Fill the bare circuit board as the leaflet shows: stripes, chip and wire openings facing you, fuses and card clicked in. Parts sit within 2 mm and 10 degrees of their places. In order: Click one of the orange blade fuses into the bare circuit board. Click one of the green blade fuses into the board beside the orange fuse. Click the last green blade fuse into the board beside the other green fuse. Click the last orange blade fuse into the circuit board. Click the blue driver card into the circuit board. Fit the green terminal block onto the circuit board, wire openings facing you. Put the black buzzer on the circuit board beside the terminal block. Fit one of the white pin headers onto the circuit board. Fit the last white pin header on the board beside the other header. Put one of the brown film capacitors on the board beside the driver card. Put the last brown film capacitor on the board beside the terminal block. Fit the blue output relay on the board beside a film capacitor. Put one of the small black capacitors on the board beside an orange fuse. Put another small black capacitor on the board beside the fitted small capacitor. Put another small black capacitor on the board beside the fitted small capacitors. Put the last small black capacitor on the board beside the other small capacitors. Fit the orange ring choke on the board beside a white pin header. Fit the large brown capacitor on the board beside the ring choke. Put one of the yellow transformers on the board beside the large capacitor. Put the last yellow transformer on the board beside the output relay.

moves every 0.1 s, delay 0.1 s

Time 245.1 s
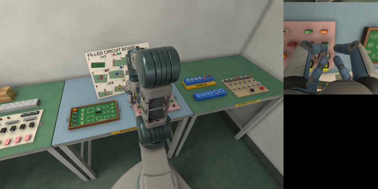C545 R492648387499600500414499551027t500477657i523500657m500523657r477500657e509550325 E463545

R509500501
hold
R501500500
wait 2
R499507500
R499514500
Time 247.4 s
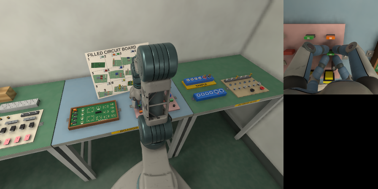C545 R495661387500600500414500551018t500482657i518500657m500519657r482500657e509551332 E463545

Rt500505500i495500500m500496500r505500500
Rt500501499i499500499m500499500r502500499
Rt500508495i488500493m500488494r513500493
Rt500515490i476500484m500477485r525500484
R500499500t500520487i470500479m500470479r531500478
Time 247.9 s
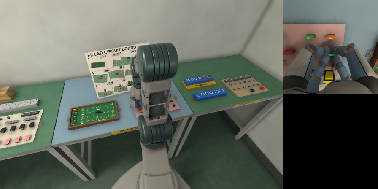C545 R495660387500600500414500551011t500486657i514500657m500516657r485500658e509551332 E463545

R500494500
R499488499t500518489i472500481m500473482r529500480
R494481499t500517490
R487476498
R473476496
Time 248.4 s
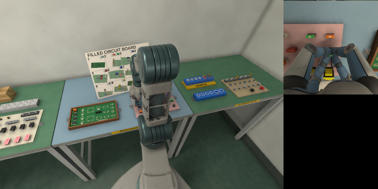C545 R494656387500600500414500551006t500488655i512500656m500513655r488500656e509550329 E463545

R460480493
R450486492
R446492491
R444497491
R444500490
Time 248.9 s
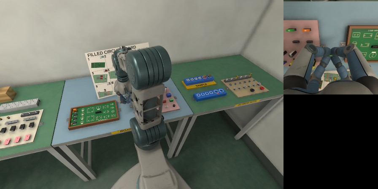C545 R473646384500600500414500551006t500488655i512500656m500513655r488500656e502550325 E463545

R444500491
R445500491
R445500491
R444500490
R444500490
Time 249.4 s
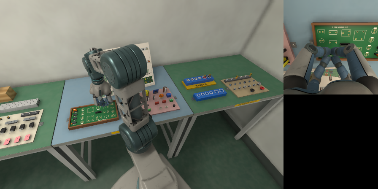C545 R444646379500600500414500551006t500488655i512500656m500513655r488500656e486552328 E463545

R445501491
R445502491
R446504491
R450508492
R458513493
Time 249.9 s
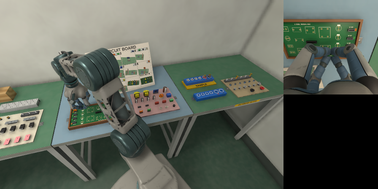C545 R414647373501600500414501551006t500488655i512500656m500513655r488500656e466557331 E463545

R472518495
R485520498
R494516500
R498511500
hold
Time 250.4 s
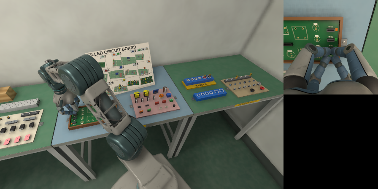C545 R401656371500600500414500551006t500488655i512500656m500513655r488500656e455562333 E463545

R501501500
hold
hold
hold
R501501500
R501502500
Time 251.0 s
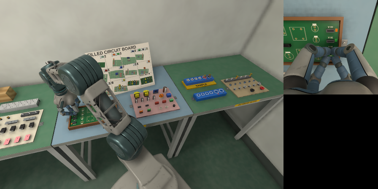C545 R401657371500600500414500551006t500488655i512500656m500513655r488500656e455562333 E463545

R501503500
R500503500
R500504500
R500505500
R501508500
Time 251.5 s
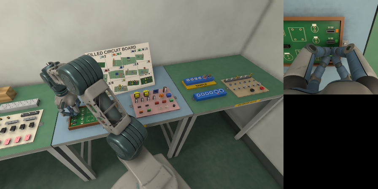C545 R401659371500600500414500551006t500488655i512500656m500513655r488500656e454563334 E463545

R501510500
R502512500
R502514500
hold
hold
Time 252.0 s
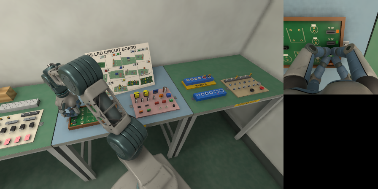C545 R401660371499600501414499551005t500488655i512500655m500513655r488500656e454563334 E463545

R501507500
R501505500
R500502500
R500500500t500513492i478500486m500479487r522500486
Rt500505498i492500496m500493496r508500496
Rt500499500i501500500m500501500r499500500
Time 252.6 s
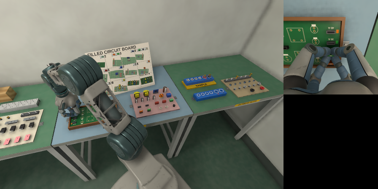C545 R401660371500600500414500551006t500488655i512500656m500513655r487500656e454563334 E463545

Rt500497500i503500500m500503500r497500500
Rt500495500i505500500m500504500r496500500
Rt500492500i508500500m500507500r492500500
Rt500492501i509500501m500509501r491500500
Rt500495501i506500501m500505501r495500500
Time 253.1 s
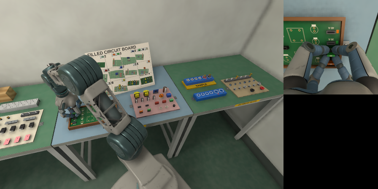C545 R401660371500600500414500551020t500480656i519500656m500519656r481500657e454563334 E463545

R500499500t500498501m500502501r498500501
R500494500i500500501
R501489500
R505482501
R513478501
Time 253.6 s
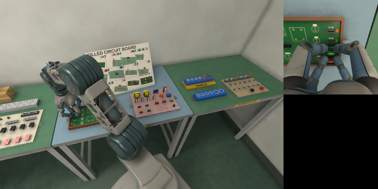C545 R401657371500600500414500551027t500477657i523500658m500523657r477500658e455562333 E463545

R526480502
R539484503
R547490504
R550494504
R551498504e538490496
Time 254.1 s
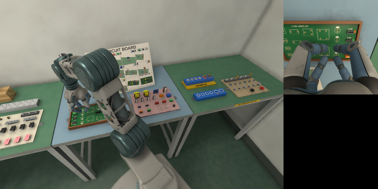C545 R419649373499600500414499551027t500477657i523500658m500523657r477500658e468556330 E463545

R552499504
R552500504
R551500503
R551500504
R552500505
